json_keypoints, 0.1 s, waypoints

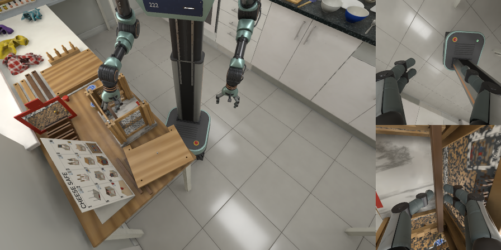R 361 -317 929, 26 -18 -95, 74 -60 32, 19, tips 0 -18 146, 12 18 147, -12 18 147. L 113 289 830, 1 -1 -100, 0 -100 1, 90, tips 0 54 145, 12 -53 147, -12 -53 147. Base. Camera 832 211 1734, -50 -12 -86, -20 98 -2
{"right": {"points": [329.9, -294.8, 1042.4, 346.3, -305.1, 922.4, 375.2, -328.5, 934.8], "thumb": [0.0, -18.3, 145.5], "index": [11.5, 17.9, 147.1], "middle": [-11.5, 18.1, 147.3]}, "left": {"points": [112.2, 289.9, 950.1, 113.0, 234.3, 830.4, 113.0, 344.3, 829.8], "thumb": [0.0, 54.2, 145.3], "index": [11.5, -53.0, 147.0], "middle": [-11.5, -53.0, 147.0]}, "base": [0.0, 0.0, 0.000]}

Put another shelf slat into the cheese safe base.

{"right": {"points": [326.5, -292.2, 1054.5, 341.9, -301.7, 934.0, 372.9, -326.9, 947.3], "thumb": [0.0, -20.1, 145.5], "index": [11.5, 18.8, 147.1], "middle": [-11.5, 18.5, 147.3]}, "left": {"points": [113.9, 289.1, 949.9, 113.8, 234.2, 829.9, 113.8, 344.3, 830.0], "thumb": [0.0, 54.1, 146.1], "index": [11.5, -53.3, 146.9], "middle": [-11.5, -53.3, 146.9]}, "base": [-0.5, -0.5, 0.000]}
